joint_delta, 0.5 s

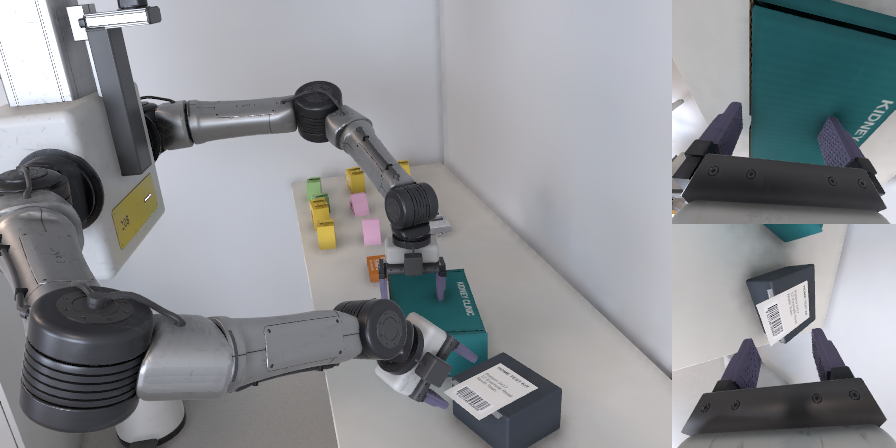R joints 84 62 -106 104 -119 27 -63, 589 -301 138, 61 36 -71, 61 36 71, 64. L joints 92 8 -116 74 102 -67 -28, 568 6 101, -4 0 -100, 100 -2 -4, 94. Torso joints 347. Base. Camera 494 -984 657, -5 92 -38, 100 1 -10

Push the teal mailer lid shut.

R487482502479492491505500 L494499501494502499495501 B500500500
